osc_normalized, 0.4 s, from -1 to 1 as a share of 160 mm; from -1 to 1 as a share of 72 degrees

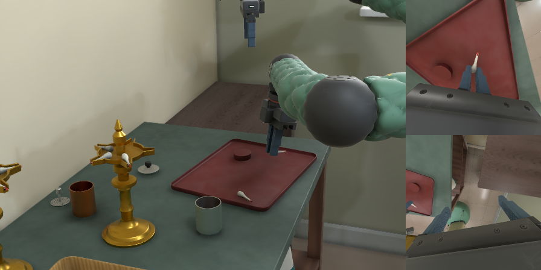R 665 -496 1079, 0 0 -100, 0 -100 0, 110. L 646 -123 868, 17 5 -98, -33 94 -1, 11. Camera 840 1218 1457, -1 -93 -37, -100 3 -4

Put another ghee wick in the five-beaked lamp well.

[-0.002, 0.001, 0.002, 0.000, 0.000, 0.000, -1.00, 0.455, 0.371, 0.279, -0.001, 0.009, 0.162, 0.83]
